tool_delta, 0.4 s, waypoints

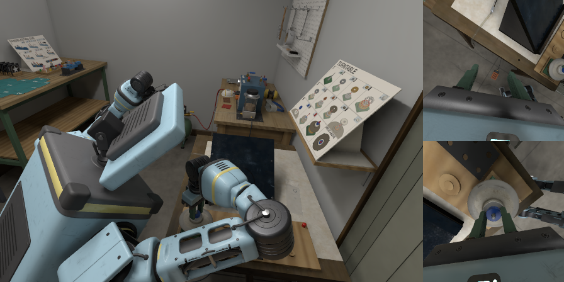R -4 657 582, 0 100 0, -64 0 -77, 31. L -178 475 942, 41 91 10, 25 -1 -97, 65. Base. Camera 756, 4 51 86, 100 -8 0

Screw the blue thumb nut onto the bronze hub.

R501500499500500495513 L500500500500500500500 B500500500
